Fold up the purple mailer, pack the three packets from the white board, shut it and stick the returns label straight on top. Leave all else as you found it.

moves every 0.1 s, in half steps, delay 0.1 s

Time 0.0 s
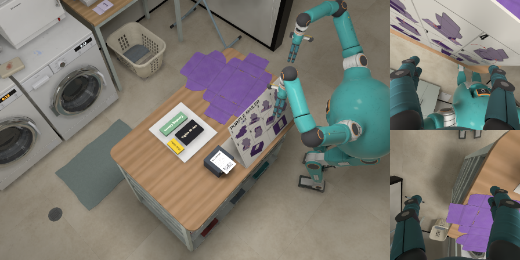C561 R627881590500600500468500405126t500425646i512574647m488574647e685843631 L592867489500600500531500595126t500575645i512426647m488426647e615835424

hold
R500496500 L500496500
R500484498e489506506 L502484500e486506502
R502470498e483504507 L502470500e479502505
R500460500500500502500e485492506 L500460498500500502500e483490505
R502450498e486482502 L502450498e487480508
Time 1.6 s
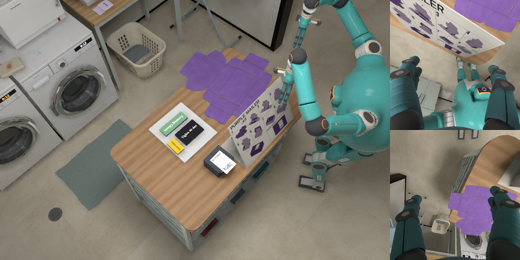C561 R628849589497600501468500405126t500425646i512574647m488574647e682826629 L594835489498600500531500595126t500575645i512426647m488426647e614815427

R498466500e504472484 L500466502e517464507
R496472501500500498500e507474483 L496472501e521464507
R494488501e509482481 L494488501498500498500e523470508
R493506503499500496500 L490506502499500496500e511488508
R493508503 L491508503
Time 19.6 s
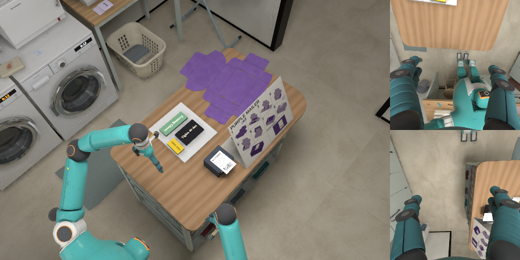C561 R514843326500600500426500567126t500425646i512574647m488574647e524819259 L435829398500600500574500433126t500575645i512426647m488426647e370805396

B500528500
B500530500
B500531500
B500532500
B500533500
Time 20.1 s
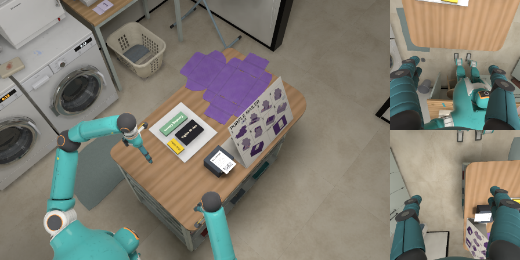C561 R501843337500600500426500567126t500425646i512574647m488574647e512819270 L423829409500600500574500433126t500575645i512426647m488426647e358805407

B500535500
B500536500
B500537499
B500537499
B500538500
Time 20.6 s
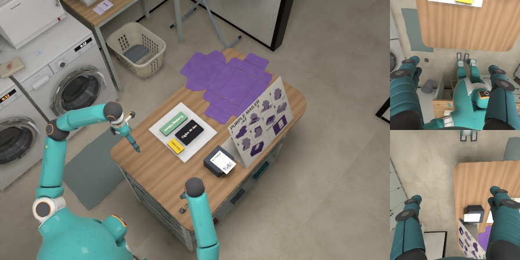C561 R487843350500600500426500567126t500425646i512574647m488574647e498819283 L409829422500600500574500433126t500575645i512426647m488426647e344805420

B500538500
B500539500
B500540500
B500540500
B500539500
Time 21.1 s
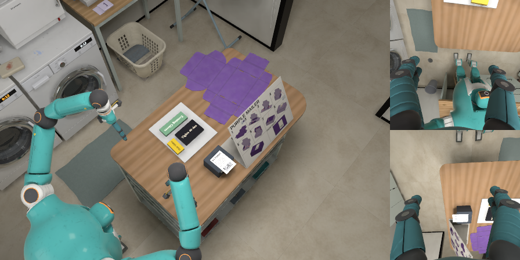C561 R471843364500600500426500567126t500425646i512574647m488574647e482819297 L393829437500600500574500433126t500575645i512426647m488426647e328805434

B500539500
B500540500
B500540500
B500539500
B500538500
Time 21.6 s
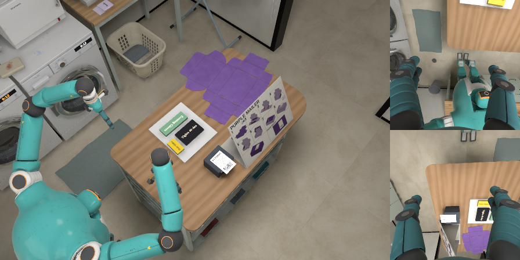C561 R454843379500600500426500567126t500425646i512574647m488574647e465819312 L376829452500600500574500433126t500575645i512426647m488426647e312805449

B500538500
B500537500
B500536500
B500535500
B500534499
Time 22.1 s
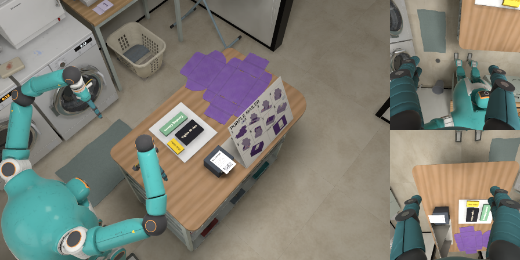C561 R439843393500600500426500567126t500425646i512574647m488574647e450819326 L361829466500600500574500433126t500575645i512426647m488426647e297805463

B500533499
B500532500
B500531500
B500529500
B500527500
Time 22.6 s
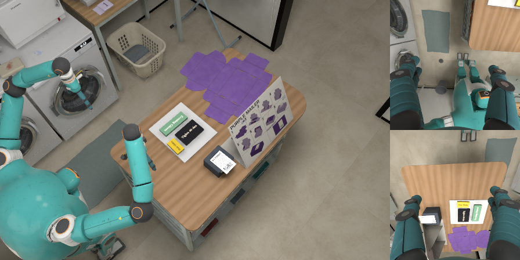C561 R426843405500600500426500567126t500425646i512574647m488574647e436819338 L348829477500600500574500433126t500575645i512426647m488426647e283805475

B500526500
B500524500
B500522500
B500521500
B500519500
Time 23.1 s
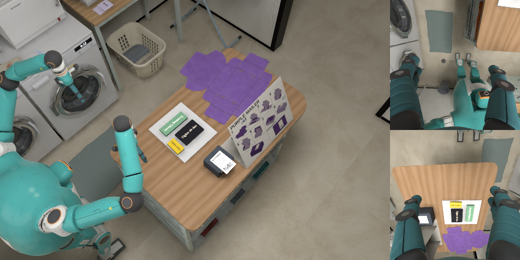C561 R416843414500600500426500567126t500425646i512574647m488574647e426819348 L338829487500600500574500433126t500575645i512426647m488426647e273805485

B500517500
B500514500
B500512500
B500511500
B500509500
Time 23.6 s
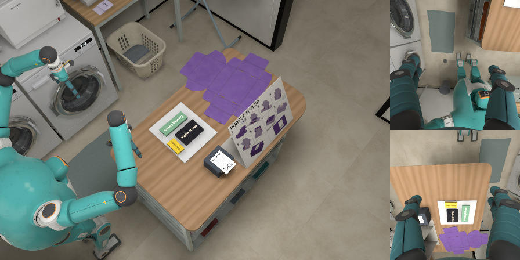C561 R410843420500600500426500567126t500425646i512574647m488574647e420819354 L332829492500600500574500433126t500575645i512426647m488426647e266805491

B500506500
B500504500
hold
B500502497
B500506491
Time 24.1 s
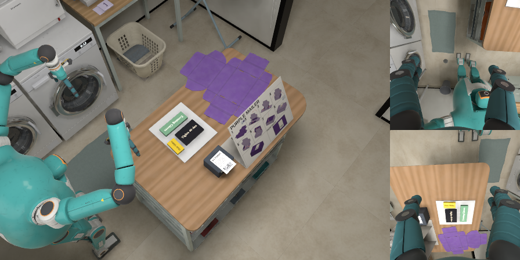C561 R408843421500600500426500567126t500425646i512574647m488574647e417819356 L330829494500600500574500433126t500575645i512426647m488426647e264805493

B500512483
B501517476
B501522469
B501526463
B502529457
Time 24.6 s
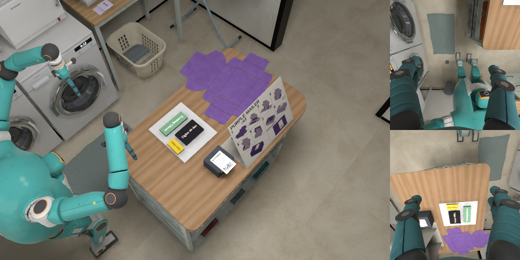C561 R406843417500600500432500573126t500425646i512574647m488574647e410819352 L334829496500600500568500427126t500575645i512426647m488426647e268805500

B502532453
B502534450
B502535449
B502535448
B502535449
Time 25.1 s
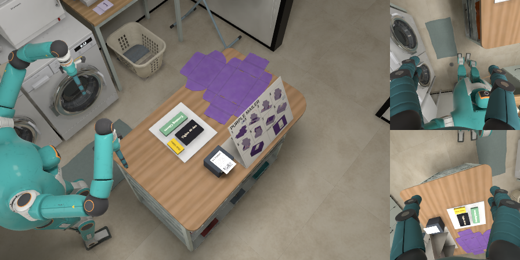C561 R399843410500600500447500585126t500425646i512574647m488574647e392819345 L343829500500600500553500415126t500575645i512426647m488426647e278805516

B502534450
B502531454
B502528458
B501525464
B501521470
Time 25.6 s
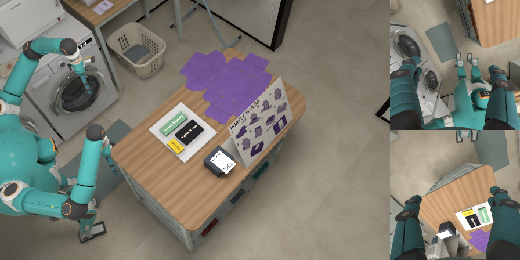C561 R391843403500600500463500593126t500425646i512574647m488574647e372819341 L353829503500600500537500407126t500575645i512426647m488426647e292805530

B501516477
B500510484
B500505492
hold
hold
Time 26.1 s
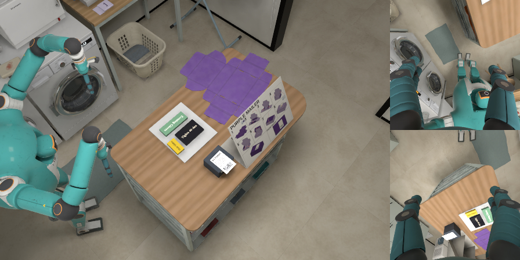C561 R388843402500600500469500595126t500425646i512574647m488574647e364819340 L356829503500600500531500405126t500575645i512426647m488426647e299805535

hold
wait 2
B500501499
B500503495
B500507489
B501511484
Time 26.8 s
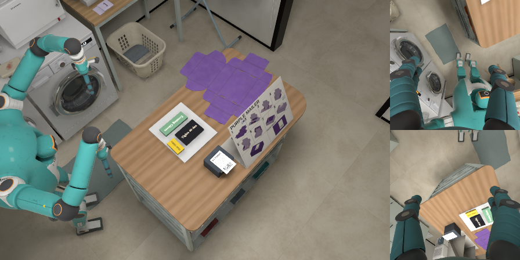C561 R388843401500600500470500595126t500425646i512574647m488574647e363819340 L357829503500600500531500405126t500575645i512426647m488426647e299805535

B501514479
B501516474
B501519469
B502523465
B502526461
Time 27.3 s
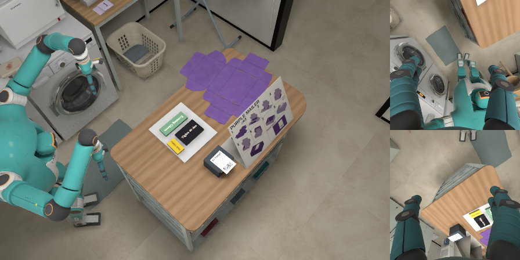C561 R384843398500600500478500598126t500425646i512574647m488574647e354819340 L362829502500600500522500402126t500575645i512426647m488426647e307805540

B502528457
B502529453
B503531450
B503534447
B503535445
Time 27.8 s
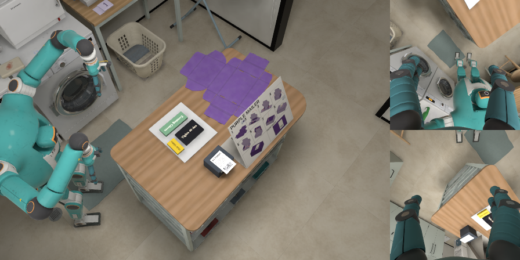C561 R375843394500600500495500600126t500425646i512574647m488574647e336819341 L371829500500600500505500400126t500575645i512426647m488426647e324805547

B503536443
B503537442
B503538441
B504538440
B504538440
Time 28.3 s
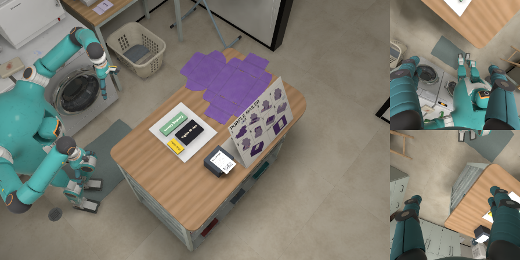C561 R364843391500600500517500599126t500425646i512574647m488574647e313819348 L383829496500600500483500401126t500575645i512426647m488426647e347805551

B504538441
B503538442
B503537443
B503535444
B503534446
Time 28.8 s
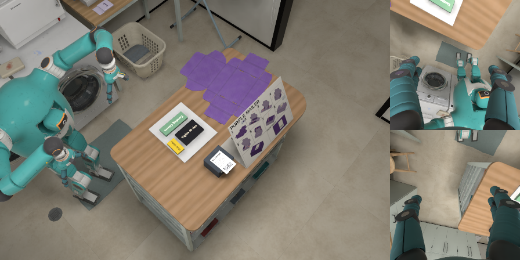C561 R351843391500600500539500592126t500425646i512574647m488574647e293819361 L394829488500600500461500408126t500575645i512426647m488426647e371805550

B503532449
B503530453
B502528456
B502526460
B501523464
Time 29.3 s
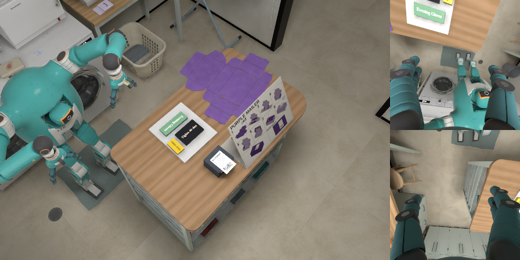C561 R341843393500600500556500583126t500425646i512574647m488574647e278819374 L402829480500600500444500417126t500575645i512426647m488426647e391805545

B501520468
B501517473
B501514478
B501511483
B500508488
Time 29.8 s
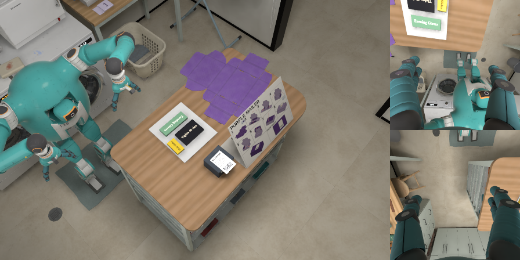C561 R335843395500600500565500576126t500425646i512574647m488574647e270819384 L405829475500600500435500424126t500575645i512426647m488426647e402805540

B500505493
hold
B500501500
B500503500
B500505500
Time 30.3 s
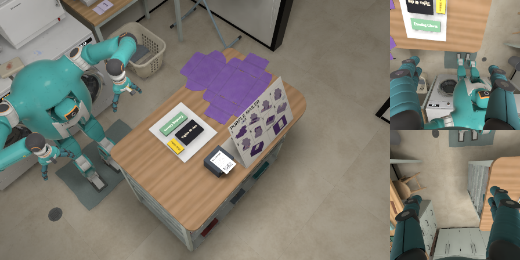C561 R334843395500600500567500574126t500425646i512574647m488574647e268819386 L406829473500600500433500426126t500575645i512426647m488426647e405805540

B500507500
B500509499
B500511499
B500512499
B500514499
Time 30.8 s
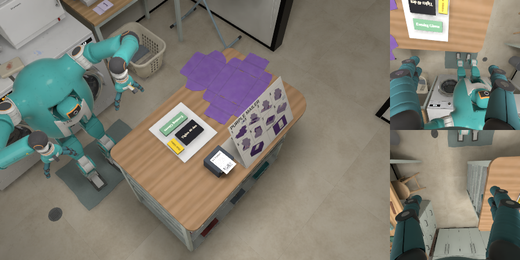C561 R336843398500600500567500574126t500425646i512574647m488574647e271819389 L409829476500600500433500426126t500575645i512426647m488426647e408805542

B500516499
B500517500
B500518500
B500520499
B500522498
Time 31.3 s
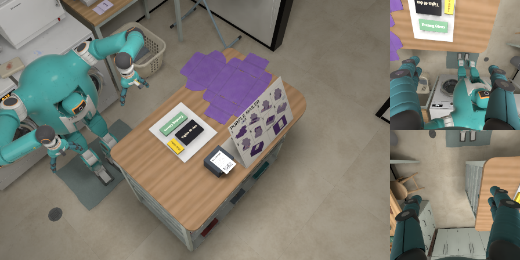C561 R342843405500600500567500574126t500425646i512574647m488574647e277819396 L415829483500600500433500426126t500575645i512426647m488426647e414805549

B501524499
B501525499
B500526499
B500528498
B500529498
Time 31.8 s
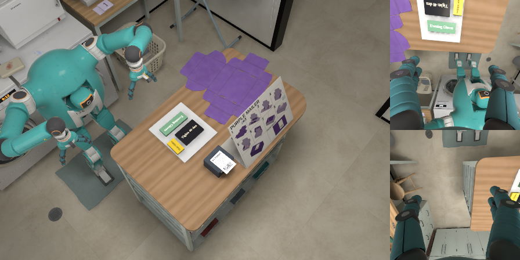C561 R351843414500600500568500574126t500425646i512574647m488574647e285819405 L424829492500600500433500426126t500575645i512426647m488426647e423805558

B500530499
B500531499
B500533498
B500534498
B500534499
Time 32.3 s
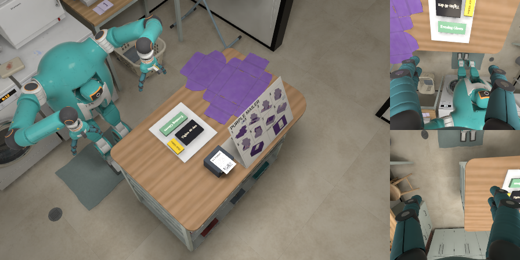C561 R362843426500600500568500573126t500425646i512574647m488574647e296819418 L435829503500600500432500427126t500575645i512426647m488426647e435805570

B501535499
B501536498
B500537498
B500538498
B500538498
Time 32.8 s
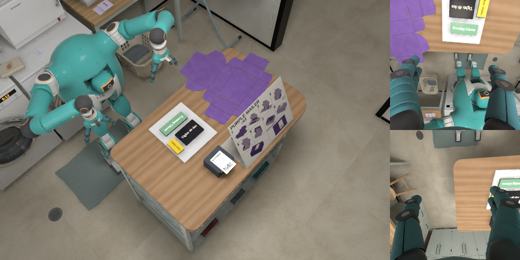C561 R375843440500600500569500573126t500425646i512574647m488574647e309819432 L449829517500600500432500427126t500575645i512426647m488426647e449805583

B500539498
B500539498
B501540498
B501540498
B500540498
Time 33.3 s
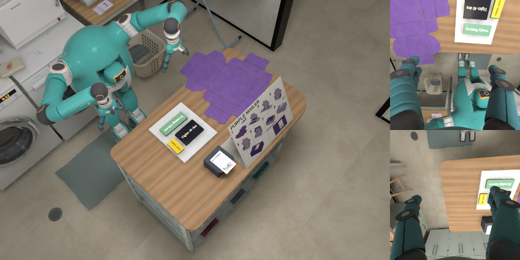C561 R389843456500600500569500572126t500425646i512574647m488574647e323819448 L463829532500600500431500428126t500575645i512426647m488426647e464805598

B500540498
B500540498
B500540498
B500540498
B501540498
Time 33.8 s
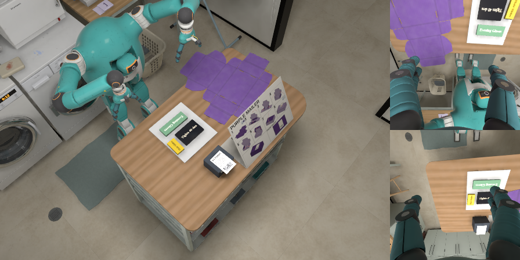C561 R403843471500600500570500572126t500425646i512574647m488574647e338819464 L478829547500600500431500428126t500575645i512426647m488426647e480805613

B501539499
B500539499
B500539498
B500538498
B500537498
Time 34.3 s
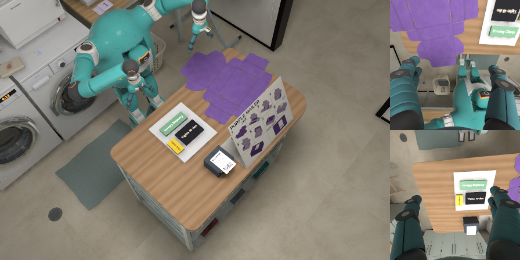C561 R418843487500600500570500571126t500425646i512574647m488574647e352819480 L494829562500600500430500429126t500575645i512426647m488426647e495805628

B500537498
B500536498
B501535498
B501534499
B500533499
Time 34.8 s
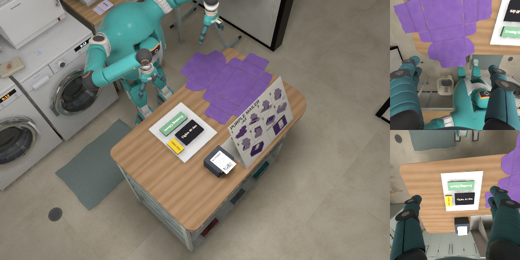C561 R432843501500600500571500571126t500425646i512574647m488574647e366819495 L508829575500600500430500429126t500575645i512426647m488426647e510805641

B500532498
B500531498
B500530499
B500529499
B500527499
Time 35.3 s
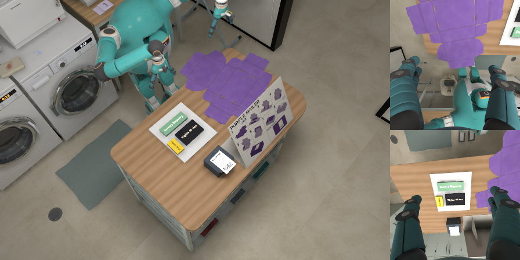C561 R444843513500600500571500570126t500425646i512574647m488574647e378819507 L520829587500600500429500429126t500575645i512426647m488426647e523805653

B500526498
B500524498
B501523499
B501521500
B500520499
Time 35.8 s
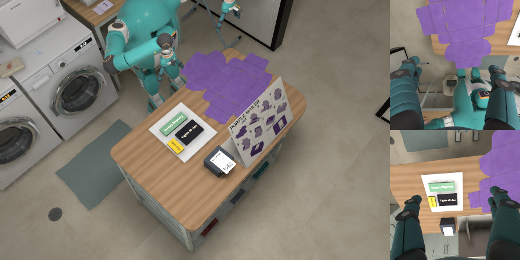C561 R453843523500600500571500570126t500425646i512574647m488574647e387819517 L530829596500600500429500430126t500575645i512426647m488426647e533805662

B500518499
B500517499
B500515499
B500513499
B500511500
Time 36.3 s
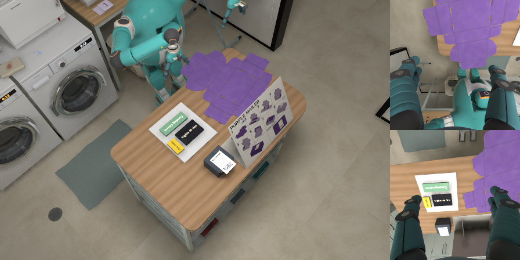C561 R460843529500600500572500570126t500425646i512574647m488574647e394819524 L537829603500600500429500430126t500575645i512426647m488426647e540805668

B500510500
B500508500
B500506499
B500505499
hold
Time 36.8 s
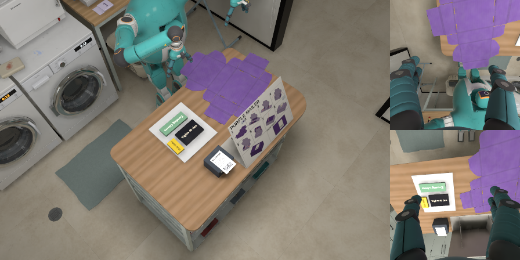C561 R464843533500600500572500570126t500425646i512574647m488574647e397819527 L541829606500600500428500430126t500575645i512426647m488426647e544805672

hold
hold
Rt500501500i500499500m500499500 L517536484499470508500t500498500i500502500m500502500e501500506
Rt500505500i500495500m500495500 L535574473498442516500t500490500i500510500m500510500e504504511
L543588470497432520500t500488500i500512500m500512500e511520508
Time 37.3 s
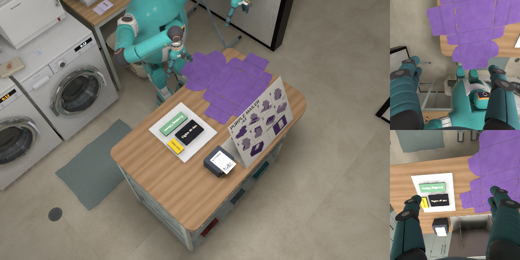C561 R463843533500600500572500570126t500425646i512574647m488574647e398818528 L542832605498600500435498424126t500575646i512426647m488426647e544805673

Rt500504500i500496500m500496500 L543586468495430519500t500489500i500511500m500511500e518534503
Rt500504500i500496500m500496500 L539584470495430519500t500492500i500511500m500511500e518538503
Ri500496500m500496500 L539586470497430520500t500493500i500511500m500511500
Rt500503500i500496500m500496500 L539582470495432519500t500494500i500511500m500511500
Rt500503500i500496500m500496500 L539588470495432519500t500494500i500511500m500511500
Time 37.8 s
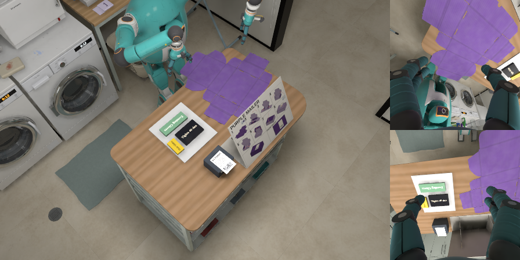C561 R464843533500600500572500570116t500432646i512566647m488566647e398818528 L553856596482598490497489401099t500560646i512444647m488444647e548813673

Ri500496500m500496500 L539586470497432518500t500494500i500504500m500504500
Rt500503500 L539586470497430518500t500493500i500504500m500504500
Rt500503499i500496499m500496499 L539586470495430519500i500500499m500500499
Rt500503499 L539586472495432519500i500507500m500507500
Rt500503500i500496500m500496500 L537586471497432518500t500500499i500502500m500502500
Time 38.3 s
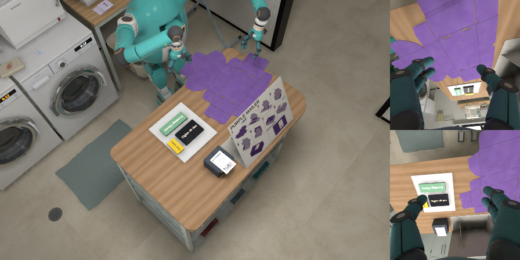C561 R464843533500600500572500570106t500437646i512560647m488560647e398818528 L564880587476593473561492421081t500550646i512453647m488453647e552826673

Rt500503500i500495500m500495500 L535578473497436518500t500499499
Rt500504500i500494500m500494500 L521548483497460510500t500488500i500508500m500508500
Rt500504500 L507516495498486502500t500497500i500499500m500499500
Rt500504500i500495500m500495500
Rt500503500i500495500m500495500
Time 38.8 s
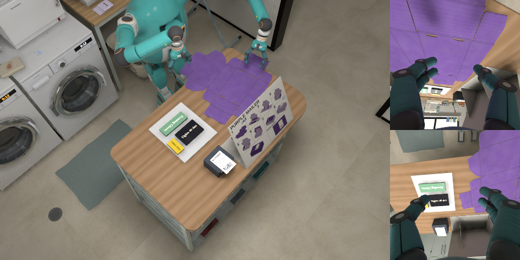C561 R464843533500600500572500570094t500442645i512553646m488553646e398818528 L571896581480590461589500455067t500543646i512459647m488459647e554834672

Rt500504500i500495500m500495500 L500500500
Rt500504500i500495500m500495500
Rt500504500i500495500m500495500
Rt500504500i500495500m500495500
R502500498t500504500i500495500m500495500
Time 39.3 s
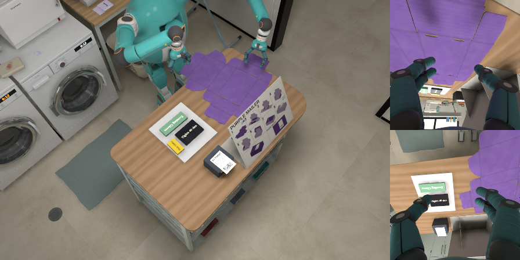C561 R464843533500600500572500570082t500447645i512547646m488547646e398818528 L571896581480590461589500455074t500546645i512455647m488455647e554834672

R507502497499500496500t500505500i500495500m500495500
R511506494495498491500t500505500i500495500m500495500
R514508488492498489500t500504500i500495500m500495500
R521508485490498486500t500504500i500495500m500495500
R527508482489496482500t500504500i500495500m500495500e484498498
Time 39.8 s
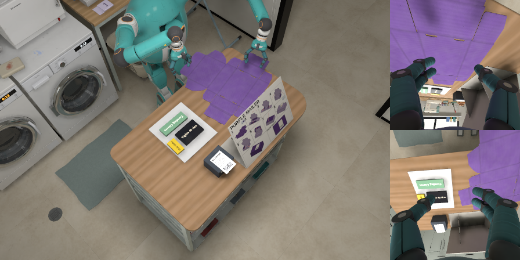C561 R466844531506600496571499570069t500453645i512540646m488540646e397819528 L571896581480590461589500455074t500546645i512455647m488455647e554834672

R532508477485494477500t500505500i500495500m500495500e478496499
R533506473482492475500t500505500i500495500m500495500e478502497
R537500471478488472500t500505500i500495500m500495500e476502498
R541502470476486470500t500505500i500495500m500495500e474506498
R543494470473482467500t500505500i500495500m500495500e470504499
